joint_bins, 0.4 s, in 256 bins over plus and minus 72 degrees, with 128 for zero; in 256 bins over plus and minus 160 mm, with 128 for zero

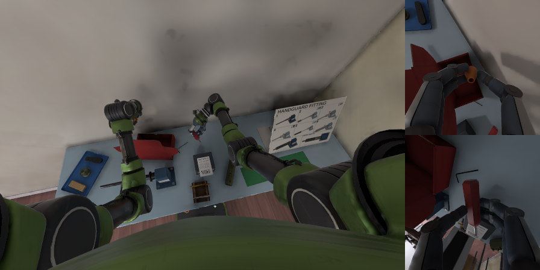R joints -7 29 52 61 -106 80, 538 -17 148, -29 33 -90, 36 -83 -42, 19, tips 0 -17 143, 12 19 146, -12 19 146. L joints 7 8 113 12 -75 135, 596 296 290, 24 29 -93, 85 -53 5, 13, tips 0 15 144, 12 -15 146, -12 -15 146. Torso joints 835. Base. Camera 99 -7 961, 46 -6 -88, -12 -99 0

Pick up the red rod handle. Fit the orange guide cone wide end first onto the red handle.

131 131 121 146 132 148 8 128 128 128 128 128 128 128 128 128 111 124 140 119 123 129 0 128 126 128 128 130 127 128 130 127 128 128 128 128
